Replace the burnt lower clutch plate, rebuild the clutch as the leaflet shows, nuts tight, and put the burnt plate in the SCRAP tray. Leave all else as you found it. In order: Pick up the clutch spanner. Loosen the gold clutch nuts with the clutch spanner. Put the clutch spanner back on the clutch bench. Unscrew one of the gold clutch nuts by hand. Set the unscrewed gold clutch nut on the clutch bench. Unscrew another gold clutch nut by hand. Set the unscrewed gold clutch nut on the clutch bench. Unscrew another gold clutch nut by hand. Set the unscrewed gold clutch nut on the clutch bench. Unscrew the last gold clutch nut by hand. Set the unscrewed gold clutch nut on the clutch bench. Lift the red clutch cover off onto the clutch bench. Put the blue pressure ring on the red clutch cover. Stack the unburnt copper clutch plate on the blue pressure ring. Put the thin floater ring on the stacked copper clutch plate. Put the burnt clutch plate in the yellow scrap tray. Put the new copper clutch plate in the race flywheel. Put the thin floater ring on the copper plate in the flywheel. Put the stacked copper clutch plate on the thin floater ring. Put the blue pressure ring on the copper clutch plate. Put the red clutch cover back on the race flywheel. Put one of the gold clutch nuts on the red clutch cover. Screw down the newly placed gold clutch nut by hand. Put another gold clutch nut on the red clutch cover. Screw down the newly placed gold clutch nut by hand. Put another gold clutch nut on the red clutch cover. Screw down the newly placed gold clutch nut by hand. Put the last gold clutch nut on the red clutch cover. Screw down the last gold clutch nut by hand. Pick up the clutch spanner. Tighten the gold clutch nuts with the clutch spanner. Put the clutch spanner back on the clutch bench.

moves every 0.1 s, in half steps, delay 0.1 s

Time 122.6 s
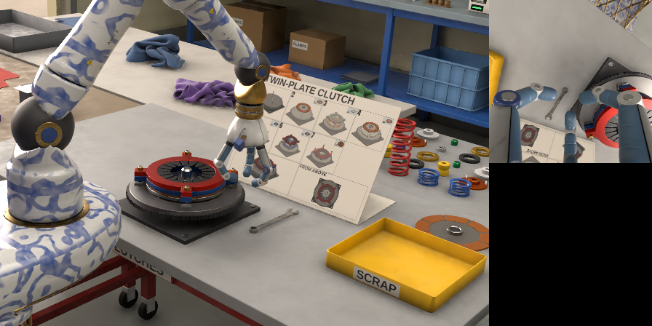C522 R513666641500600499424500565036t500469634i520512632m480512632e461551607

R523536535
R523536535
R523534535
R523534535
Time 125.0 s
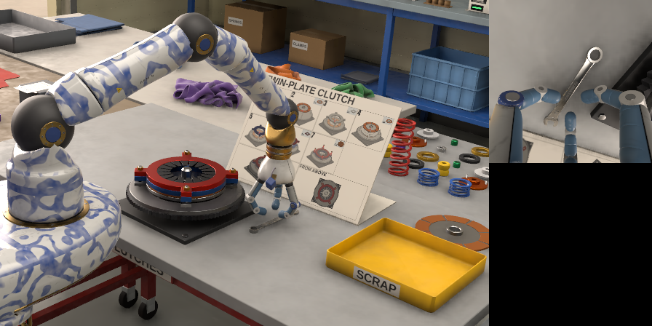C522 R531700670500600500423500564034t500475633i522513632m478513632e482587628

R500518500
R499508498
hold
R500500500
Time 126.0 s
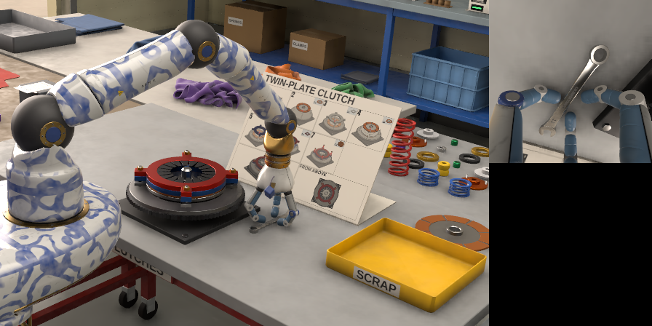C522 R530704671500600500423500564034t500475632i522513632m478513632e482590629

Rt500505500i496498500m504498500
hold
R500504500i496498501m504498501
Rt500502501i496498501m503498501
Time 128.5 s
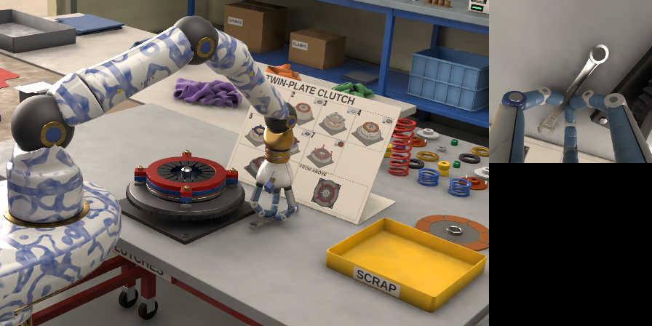C522 R530700671500600500424500564008t500480632i507504632m493504632e482587629

R502484499
R502492499
R500498500
hold
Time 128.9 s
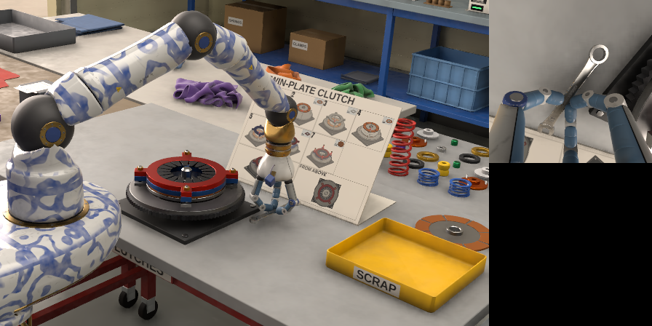C522 R530697671500600500424500564008t500481633i507505633m493504633e481585628

R500496500
R500480500
R500460500
R500440500
R500424500
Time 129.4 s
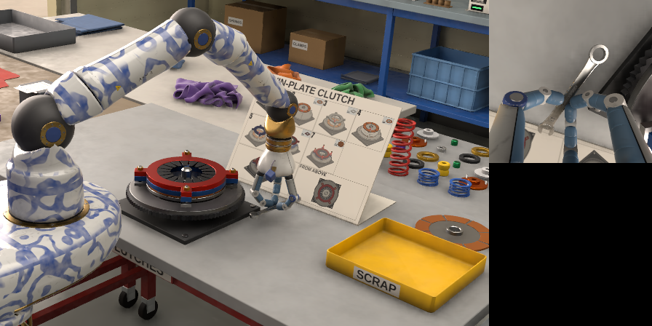C522 R530693671500600500424500564008t500481633i507505633m493504633e480583627

R500416500
R499416498
R493424501498506501500
R483436502498518501500
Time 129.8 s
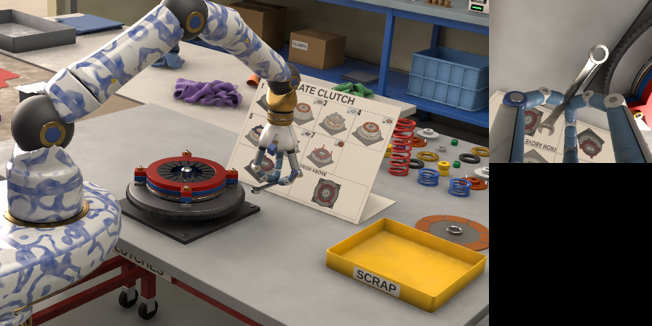C522 R530676671500600500424500565008t500481633i507505633m493504633e476574624

R467460505496540501500
R453484507494562502500
R443496508493572504500
R442498506494574502500
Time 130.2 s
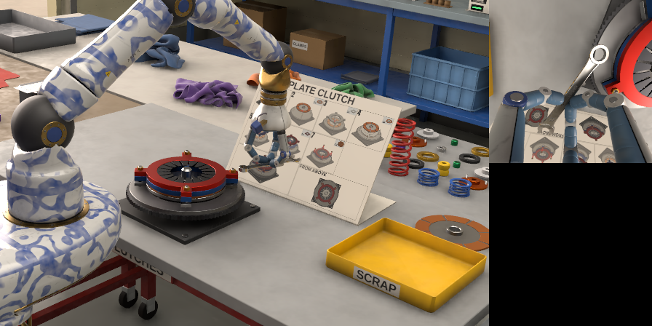C522 R524667672499600498444501583008t500481633i507504633m493504633e470567625

R442500506494574502500
R441498509495576504500
R441500509495576507500
R442498506497574505500
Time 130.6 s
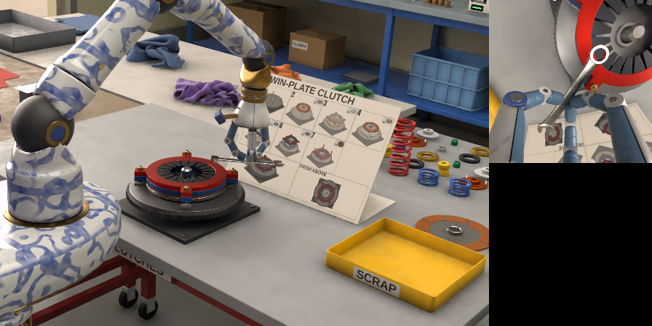C522 R511667673496600497495503600008t500481633i507504633m493504633e462563628

R442500506497574505500
R442498506497574505500
R442500506498574507500
R442498506500574506500
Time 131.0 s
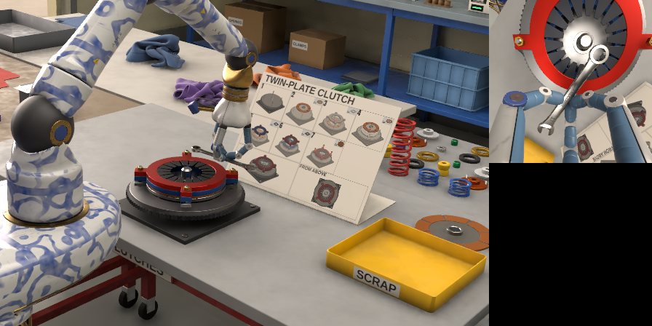C522 R499667675490600499548506588008t500481633i507504633m493504633e455560630

R442498506500576506500
R442498506501576507500e459480499
R444500506502572506500
R449504505501566504500
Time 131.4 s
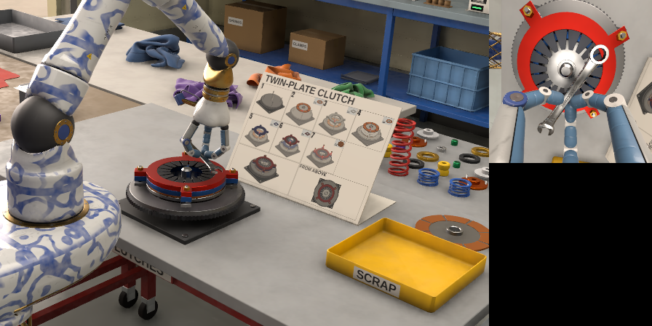C522 R486667677487599506587508549008t500481633i507504633m493504633e447555629

R462510502501550504500
R474520501501532502500
R487526501501516502500
R494528500
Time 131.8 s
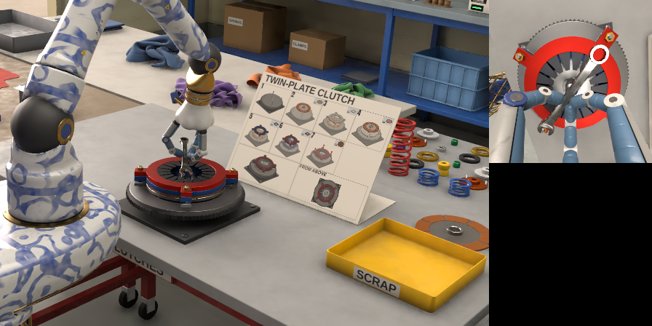C522 R478670678488599512599510514008t500481633i507504633m493504633e441553629

R499518498
hold
R500500500
hold
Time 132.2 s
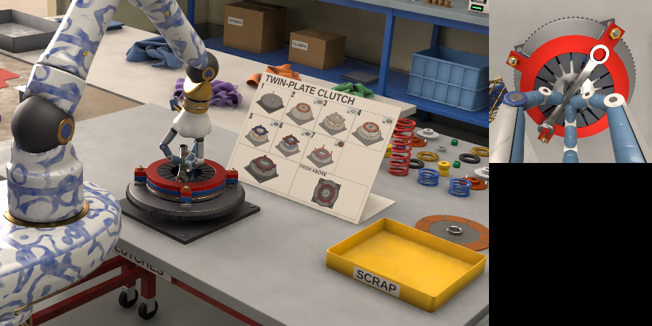C522 R477674678488598513599510512008t500481633i507504633m493504633e442554631

hold
R500498500
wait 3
R502500499
R503502495
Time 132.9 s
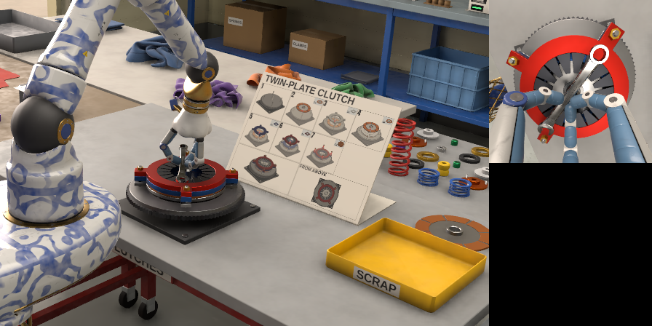C522 R477674678488598513599510512008t500481633i507504633m493504633e442554631

R503504492
R505504490499500498500
R505504490
R502504490
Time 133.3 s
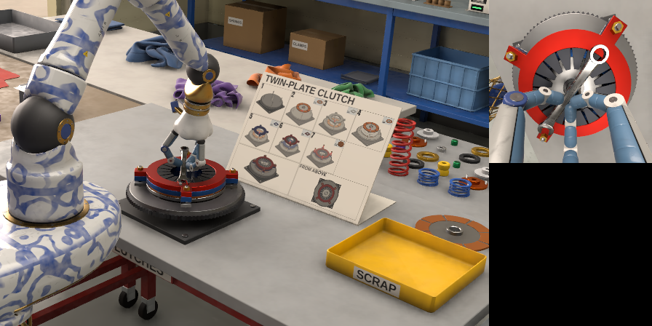C522 R478675677489599512599510512008t500481633i507504633m493504633e443554630

R502502490
R503500492
R505500490
R504500489
